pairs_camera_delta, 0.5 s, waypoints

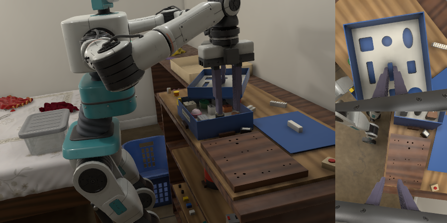R 158 -12 839, 10 93 35, 97 -16 16, 37. L 222 -133 1344, 14 89 44, 94 2 -34, 14. Base. Camera 510, -10 -93 -35

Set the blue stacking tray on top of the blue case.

R: position x=+0 y=-1 z=+0 rotation rx=+0.1 ry=+0.0 rz=+0.0 | L: position x=-43 y=+35 z=-85 rotation rx=-2.5 ry=-21.9 rz=-8.2 grip=-14 | base forward=+0 left=+0 turn_left=+0.0
